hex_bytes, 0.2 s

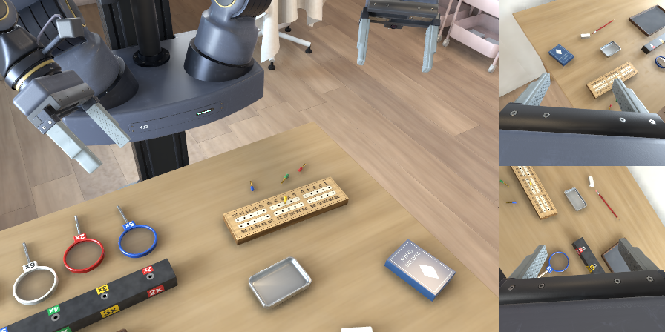R -200 411 462, 65 68 -35, -5 -43 -90, 110. L 243 371 643, -15 61 -78, -99 -2 17, 96. Camera 626, 0 69 72, 100 -1 0

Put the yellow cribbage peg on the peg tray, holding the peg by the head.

7FF8008008008008000007E493091D87C81B77A566
